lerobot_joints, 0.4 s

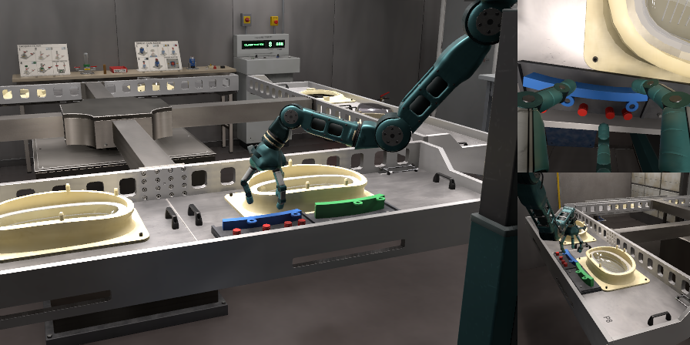R joints -55 30 74 8 -67 165, 369 434 989, 0 -5 -100, -35 -93 4, 90, tips 0 -53 153, 46 27 153, -46 26 153. Torso joints 838. Base. Camera -1036 1012 1523, 89 -35 -29, -36 -93 0
{"j1.pos": -55.2, "j2.pos": 29.6, "j3.pos": 74.4, "j4.pos": 8.3, "j5.pos": -67.3, "j6.pos": 165.0, "grip.pos": 61, "thumb_x.pos": 0.0, "thumb_y.pos": -53.2, "thumb_z.pos": 152.5, "index_x.pos": 46.1, "index_y.pos": 26.6, "index_z.pos": 152.7, "middle_x.pos": -45.7, "middle_y.pos": 26.4, "middle_z.pos": 152.7, "t1.pos": 838.0, "forward.pos": 0.0, "left.pos": 0.0, "turn_left.pos": 0.0}

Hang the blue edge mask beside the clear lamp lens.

{"j1.pos": -55.3, "j2.pos": 29.1, "j3.pos": 70.2, "j4.pos": 12.3, "j5.pos": -61.7, "j6.pos": 163.8, "grip.pos": 61, "thumb_x.pos": 0.0, "thumb_y.pos": -53.2, "thumb_z.pos": 152.5, "index_x.pos": 45.8, "index_y.pos": 26.2, "index_z.pos": 152.7, "middle_x.pos": -45.6, "middle_y.pos": 26.1, "middle_z.pos": 152.8, "t1.pos": 838.1, "forward.pos": -0.2, "left.pos": 0.0, "turn_left.pos": 0.0}
